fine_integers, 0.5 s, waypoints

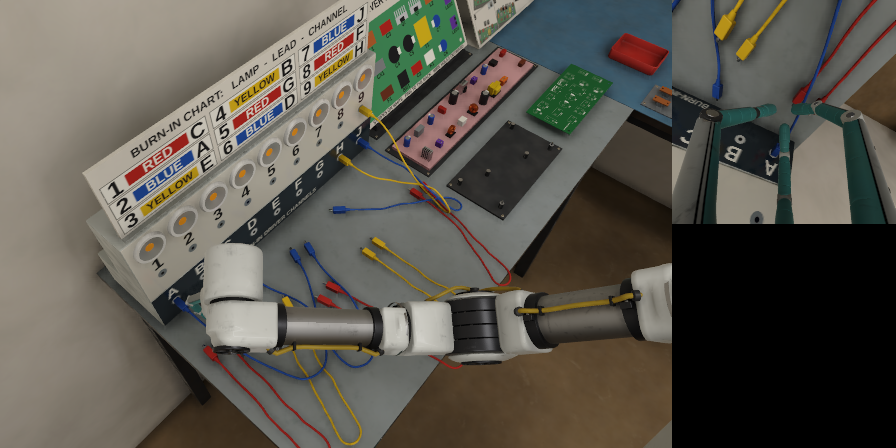R 669 33 58, 31 -4 -95, 14 99 0, 24, tips 0 -19 199, 16 9 199, -15 10 199. Base. Camera 266 264 957, 32 -48 -82, -82 -57 1
66906,3289,5776,1960,28123,-291,2374,0,-1853,19932,1553,907,19933,-1541,986,19920,0,0,0

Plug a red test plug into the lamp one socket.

65780,3235,5015,1970,28178,-303,2422,0,-1846,19935,1571,899,19935,-1579,996,19930,3,-28,0
